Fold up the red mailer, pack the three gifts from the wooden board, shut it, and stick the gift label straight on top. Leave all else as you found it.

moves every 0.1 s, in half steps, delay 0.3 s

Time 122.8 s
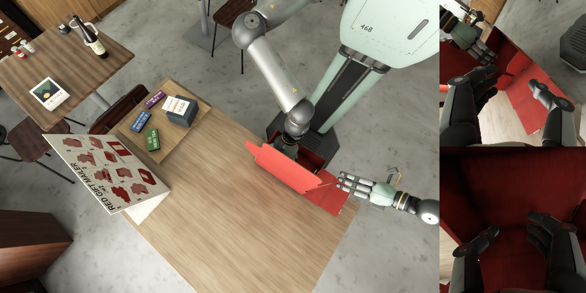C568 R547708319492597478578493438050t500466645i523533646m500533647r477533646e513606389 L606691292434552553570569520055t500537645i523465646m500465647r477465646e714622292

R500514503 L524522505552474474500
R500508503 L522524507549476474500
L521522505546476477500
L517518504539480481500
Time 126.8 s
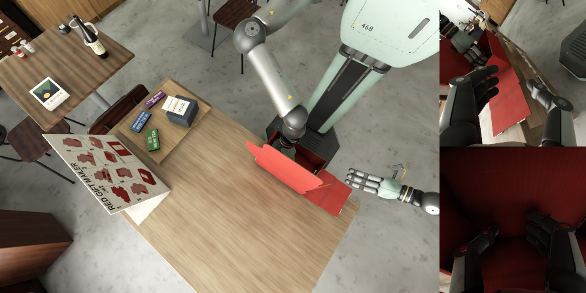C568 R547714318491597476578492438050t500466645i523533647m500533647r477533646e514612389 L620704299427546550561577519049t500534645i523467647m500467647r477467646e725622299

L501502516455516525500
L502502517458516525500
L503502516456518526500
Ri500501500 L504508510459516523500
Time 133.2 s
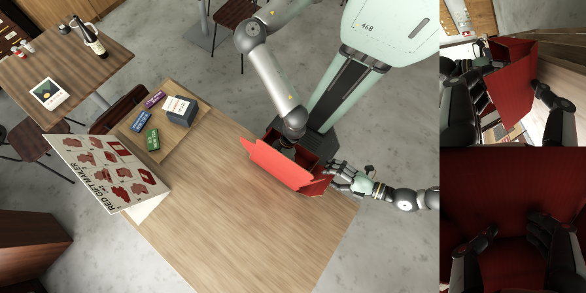C568 R547714318490597476579493439051t500464645i523534646m500533647r477533647e514612389 L592694299423541549519588457062t500543645i523458645m500463646r477470645e711630294

L543458464507502505500m500493500r500492500
Ri500497501 L543456461506500497500i500499500
Rt500502501 L540460461508498490500t500501500i500501500
L529470466515494484500i500502500e509468495
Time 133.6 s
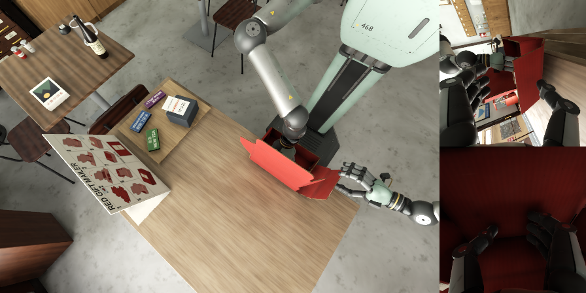C568 R547714318490597476579493439051t500464645i523534646m500533647r477533647e514612389 L600685292421529554509593464086t500553645i523446647m500449647r477450646e715627295

L511480474525490477500e497484494
Rt500503501i500497500 L498490480532488473500
L489498485538486471500
L485498487540484469500
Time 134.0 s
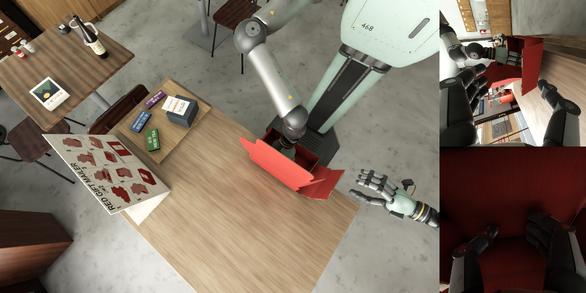C568 R547714318490597476579492439051t500464645i523534647m500533647r477533647e514612389 L608678285422530554516594470089t500554645i523446647m500447647r477448646e719620294

Rt500503501 L485500487540484469500
Ri500496500 L486500488538484468500
Rt500504501 L485500487540484467500
Rt500504500 L485500487541484468500
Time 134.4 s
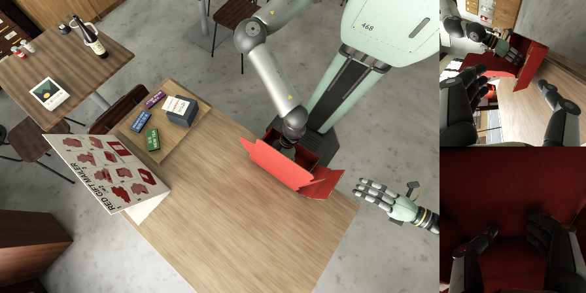C568 R547714318490597476579493439051t500464645i523534647m500533647r477533647e514612389 L606677280423532555541591504089t500554645i523447647m500447647r477448646e716621293

L485500487540486469500
L487498485540484469500
Ri500495500 L485500487538484468500
Rt500505501 L486502488540484467500
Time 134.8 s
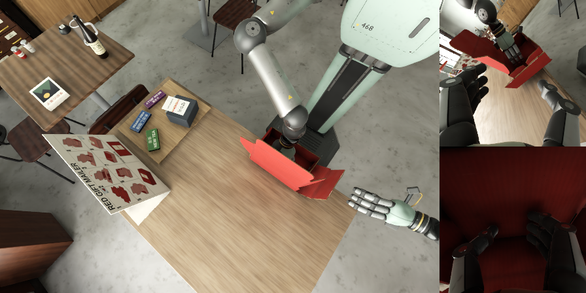C568 R547714318490597476579493439051t500464645i523534647m500533647r477533647e514612389 L604677277424534556559572537089t500555645i523447647m500447647r477448646e711624291

L486500488540484469500
Ri500494500 L485500487540484469500
L485500487540484469500
L486500488534486472500
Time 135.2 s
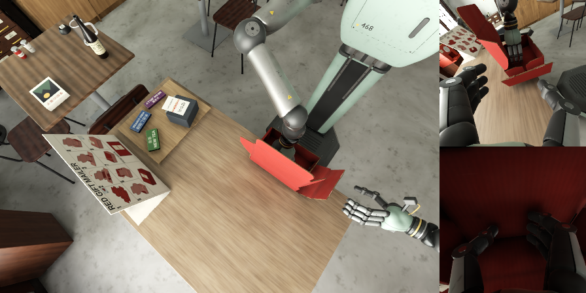C568 R547714318491597476579492439051t500464645i523534647m500533647r477533647e514612389 L601677274425534557567541562089t500555645i523447647m500447647r477448646e704626289

L489500491527490479500
Rt500506500i500493500 L493498495518494487500
L497498500507498493500e494494497
L499500501
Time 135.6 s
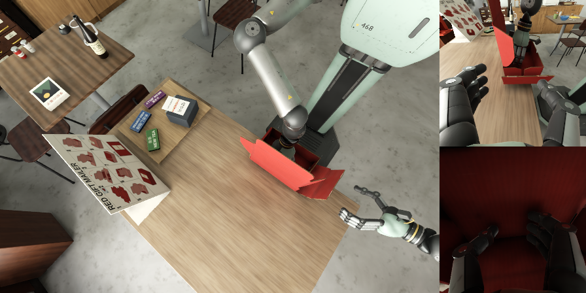C568 R547714318490597476579493439051t500465645i523534647m500533647r477533647e514612389 L598677271426534559564507576089t500555645i523447647m500447647r477448646e697627287

hold
Ri500492500
hold
hold
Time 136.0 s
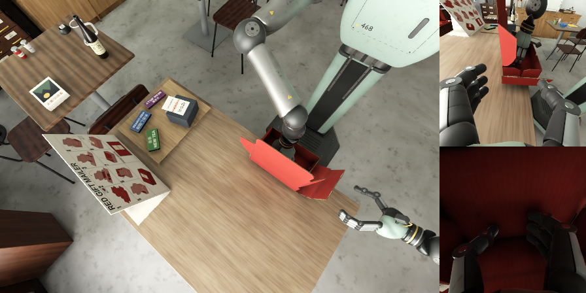C568 R547714318491597476579492439050t500465645i523535647m500533647r477533647e514612389 L598677271427534559563500578089t500555645i523447647m500447647r477448646e695626286

Ri500491499 L499502499
hold
Rt500507500
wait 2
L480498513
Ri500492500 L460498528
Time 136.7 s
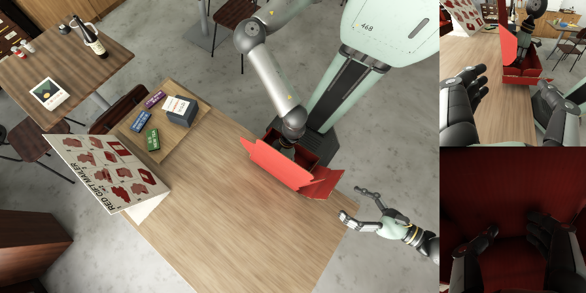C568 R547714318490597476578492438050t500465645i523533646m500533647r477533647e514612389 L598677270427534559563500578089t500555645i523447647m500447647r477448646e694626286

L443498538
L431496546501498499500
L428496546
L431498543
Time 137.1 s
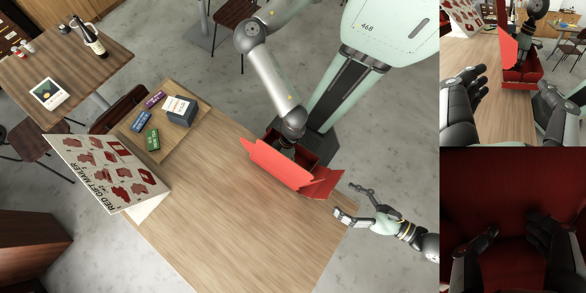C568 R547714318490597476578492438050t500465645i523533646m500533647r477533647e514612389 L592677274427534559563500578089t500555645i523447647m500447647r477448646e694628287

L436498534
L442498523
Rt500507501 L453500502
L468502480
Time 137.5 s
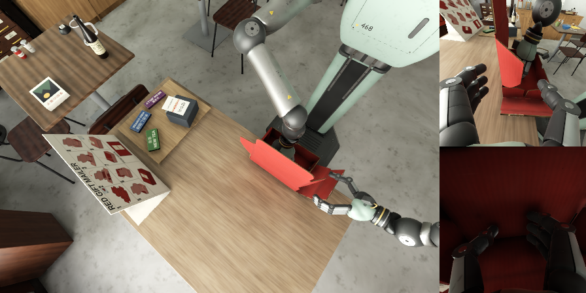C568 R547714318491597476578492438050t500465645i523533647m500533647r477533647e514612389 L577677284427534559563499578089t500555645i523447647m500447647r477448646e689634288

L482502465
Rt500507500 L490500453
Ri500493500 L490500450
L487502453
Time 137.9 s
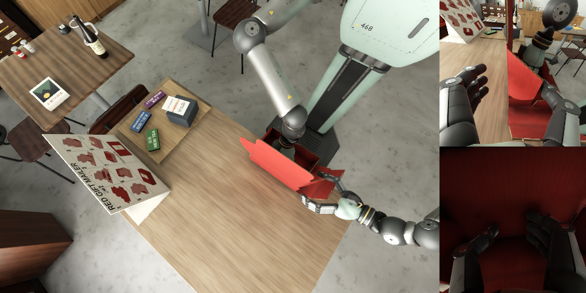C568 R547714318490597476578492438050t500465645i523532647m500533647r477533647e514612389 L568677283427534559563499578089t500555645i523447647m500447647r477448646e680636287

Ri500494500 L485502460
L482502465t500499500
Ri500494499 L483500475e448470496
Rt500507500 L485498484e465478497
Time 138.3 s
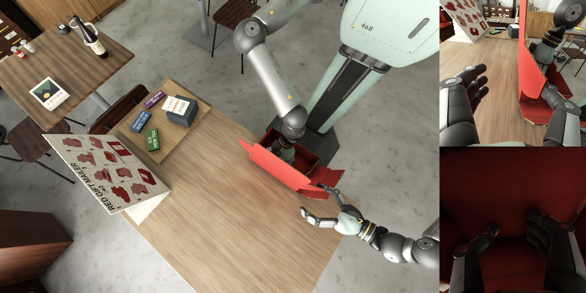C568 R547714318490597476578492438050t500465645i523532647m500533647r477533647e514612389 L566677272427534559563499578090t500555645i523447647m500447647r477448646e669629285

R504526504 L492500491
Lt500498500
Ri500495500
hold
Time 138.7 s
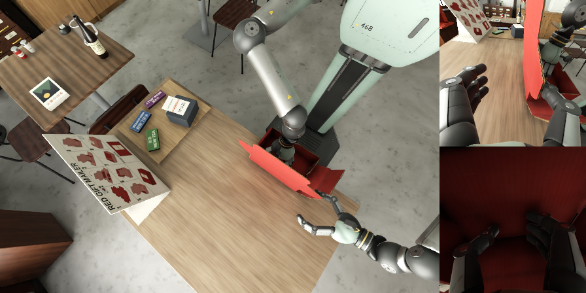C568 R546714318490597476578492438049t500466645i523532646m500533647r477533647e514612389 L563677267427534559563499578091t500556645i523447647m500447647r477448646e659623284

L503500503t500499500i500501500m500501500r500502500
L511500509i500505500m500505500r500506500
Rt500506500i500496500 L520500517i500508500m500508500r500509500
L533500524501500499500i500511500m500511500r500511500
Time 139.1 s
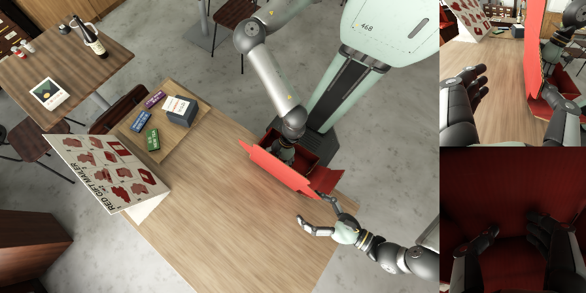C568 R546714318490597476578493438049t500466645i523532646m500533647r477533647e514612389 L563677267427534559563499578090t500555645i523447647m500447647r477448646e658623284

L541498530i500511500m500511500r500505500
L548498529i500505500m500505500r500505500
L555498525i500504500m500504500r500504500
Ri500497500 L566498519t500489501i500503500m500503500r500505500
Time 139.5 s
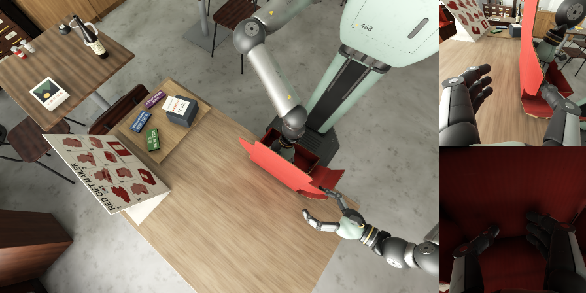C568 R546714318490597476578492438049t500466645i523532646m500533647r477533647e514612389 L569677271427534559562498578081t500555645i523456647m500456647r477457646e667627284

L570498512499502501500t500495500i500501500m500501500r500501500
Rt500505500 L569500508494504503500t500493500i500501500m500501500r500501500
L562502506487508504500t500494500
Ri500497501 L546502509474514507500
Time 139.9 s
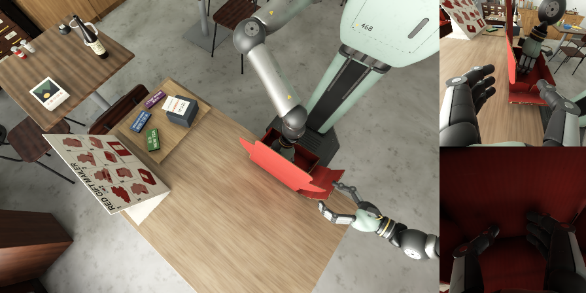C568 R546714318490597476578492438049t500466645i523532646m500533647r477533647e514612389 L582676276427535559562499578072t500551645i523461647m500461647r477462646e685631286

L531502513463520509500t500495500
Ri500498501 L523502517458522511500t500496500
L519504518456524511500t500495500
L519506518454524512500t500491499i500505500m500505500r500505500
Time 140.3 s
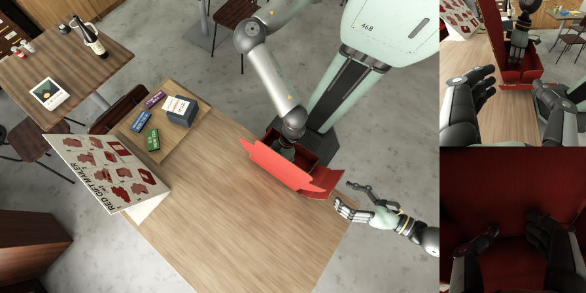C568 R547714318490597476578493438050t500466645i523532646m500533647r477533647e514612389 L595677277430540559568513572066t500545645i523461647m500461647r477462646e697629288

Ri500499501 L517504519453524513500t500481497i500511499m500511499r500510499
Rt500505500 L513508523455528513500t500499500i500501500m500500499r500500501
L507510526458530511500i500497500m500496500r500496500
L501512528458532511500t500508501i500494500
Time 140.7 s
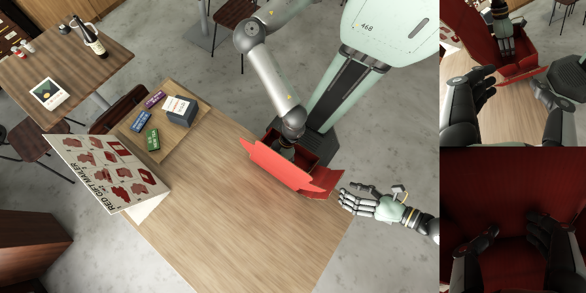C568 R546714318491597476578492438050t500466645i523532646m500533647r477533647e514612389 L599678281436554554576542549057t500538645i523463647m500464647r477464646e703624288

Ri500500501 L497512530460534512500
L498514531461534511500m500499500r500499500
L497514530463532509500
L496512525468528510500
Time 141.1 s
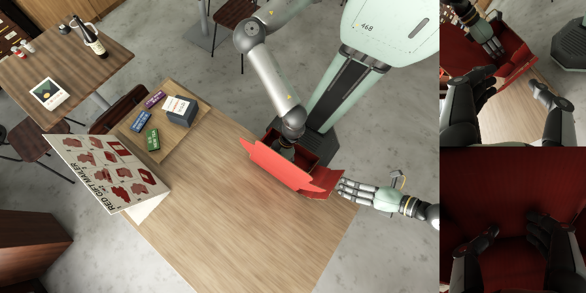C568 R546714318491597476578492438050t500466645i523532646m500533647r477533647e514612390 L601681286442565549579560514057t500538645i523463647m500463647r477462647e707621289

L496508520474522507500
Rt500504501i500501501 L499504511
hold
L500500500500500500500
